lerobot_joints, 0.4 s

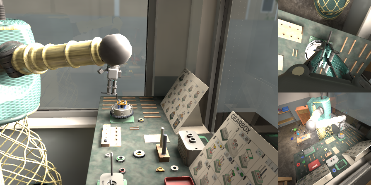R joints 113 60 64 131 -81 -77 -86, 541 -227 164, -5 4 -100, 46 89 1, 4. Torso joints 693. Base. Camera -70 -1436 640, 52 79 -33, 84 -54 3
{"j1.pos": 113.5, "j2.pos": 60.1, "j3.pos": 63.5, "j4.pos": 131.0, "j5.pos": -81.4, "j6.pos": -77.3, "j7.pos": -85.6, "grip.pos": 3, "t1.pos": 692.9, "forward.pos": 0.0, "left.pos": 0.0, "turn_left.pos": 0.0}

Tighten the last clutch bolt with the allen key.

{"j1.pos": 113.5, "j2.pos": 60.0, "j3.pos": 63.5, "j4.pos": 131.0, "j5.pos": -81.3, "j6.pos": -77.2, "j7.pos": -85.5, "grip.pos": 0, "t1.pos": 692.9, "forward.pos": 0.1, "left.pos": 0.0, "turn_left.pos": 0.0}
